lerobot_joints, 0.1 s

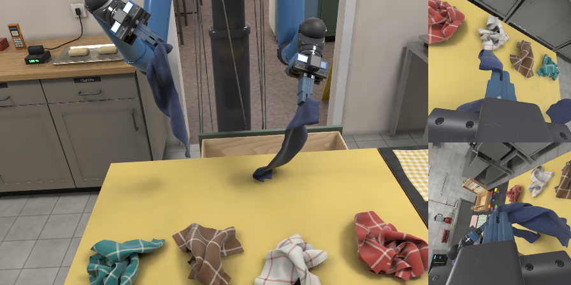R joints 22 22 126 64 -98 19, 557 -190 1255, 61 72 -34, 32 -62 -72, 3. L joints 2 2 125 15 -74 12, 580 179 1076, 79 -22 -57, 1 -93 38, 3. Torso joints 741. Base. Camera 1493 -18 1547, -84 -4 -54, -1 100 -7
{"right_j1.pos": 21.5, "right_j2.pos": 21.6, "right_j3.pos": 126.5, "right_j4.pos": 63.9, "right_j5.pos": -97.6, "right_j6.pos": 19.5, "right_grip.pos": 3, "left_j1.pos": 2.3, "left_j2.pos": 1.7, "left_j3.pos": 125.2, "left_j4.pos": 15.3, "left_j5.pos": -73.8, "left_j6.pos": 12.5, "left_grip.pos": 3, "t1.pos": 741.0, "forward.pos": 0.0, "left.pos": 0.0, "turn_left.pos": 0.0}

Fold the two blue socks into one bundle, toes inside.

{"right_j1.pos": 21.5, "right_j2.pos": 21.6, "right_j3.pos": 126.5, "right_j4.pos": 64.0, "right_j5.pos": -97.6, "right_j6.pos": 19.4, "right_grip.pos": 0, "left_j1.pos": 0.7, "left_j2.pos": 1.9, "left_j3.pos": 129.8, "left_j4.pos": 7.6, "left_j5.pos": -76.5, "left_j6.pos": 13.5, "left_grip.pos": 0, "t1.pos": 741.0, "forward.pos": -0.2, "left.pos": 0.0, "turn_left.pos": 0.0}
